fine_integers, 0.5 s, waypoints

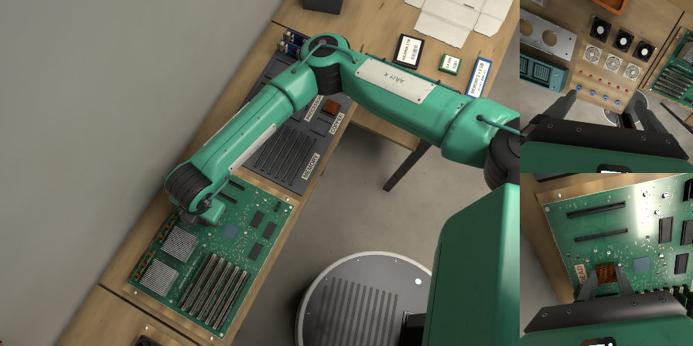R 595 -108 22, 0 0 -100, -97 22 0, 34. L 511 334 224, 0 0 -100, 0 -100 0, 110. Base. Camera 399 97 981, 10 -33 -94, -96 -27 0
59488,-10758,2156,19567,-24576,-33,3418,51058,33373,22398,31408,6,-34,11000,0,0,0

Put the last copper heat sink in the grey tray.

59404,-10855,3893,19636,-24537,71,33,51077,33362,22390,31417,4,-29,11000,-20,8,-2
